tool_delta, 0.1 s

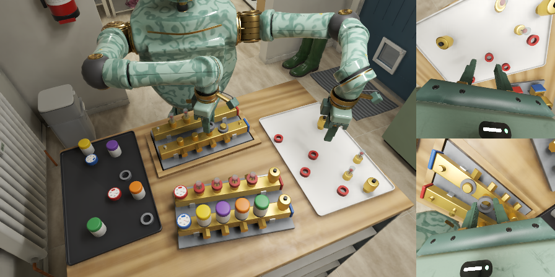R -25 663 596, 0 100 0, -32 0 -95, 33. L 333 651 546, -1 100 0, -23 0 -97, 41. Base. Camera 767, -3 78 63, 100 4 0

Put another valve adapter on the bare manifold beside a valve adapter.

R500501501500500500490 L559502511499501458500 B500500500
